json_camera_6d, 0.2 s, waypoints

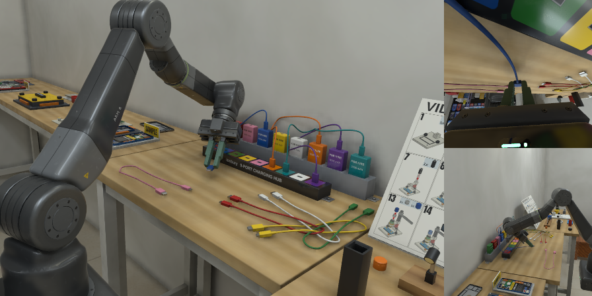R -27 40 1033, -23 88 -41, 95 10 -30, 15. Base. Camera 385, 4 -95 -29
{"arm": {"position": [-0.027, 0.040, 1.033], "rotation": [0.223, 0.462, 0.859, 0.948, 0.103, -0.302], "gripper": 0.015}, "base": [0.000, 0.000, 0.000]}

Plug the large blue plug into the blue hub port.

{"arm": {"position": [-0.021, 0.023, 1.038], "rotation": [0.335, 0.354, 0.873, 0.937, -0.026, -0.349], "gripper": 0.008}, "base": [0.000, 0.001, 0.001]}
